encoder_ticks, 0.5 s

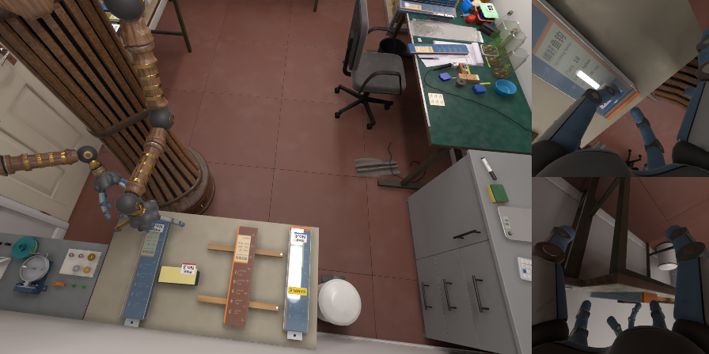R joints -87 -53 5 117 -41 -69 53, 312 -232 -6, 67 -4 -74, 51 75 42, 195, tips 0 -110 179, 110 0 179, 0 109 179, -110 0 179. L joints -30 19 -12 82 8 -102 91, 523 -140 58, -7 -2 -100, -67 -74 6, 195, tips 0 147 156, 14 1 181, 0 -140 160, -42 0 179. Torso joints 543. Base. Camera 1106 82 1262, -35 26 -90, 59 81 0
1056,1450,2108,3384,1576,1262,2655,195,0,-110,179,110,0,179,0,109,179,-110,0,179,1709,2259,1908,2982,2134,884,3079,195,0,147,156,14,1,181,0,-140,160,-42,0,179,543,0,0,2048

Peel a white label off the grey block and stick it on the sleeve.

1056,1451,2108,3383,1577,1262,2655,195,0,-110,179,109,0,179,0,110,179,-109,0,179,1732,2261,1916,2980,2131,879,3047,195,0,147,156,9,-1,179,0,-140,160,-42,0,179,543,0,0,2048
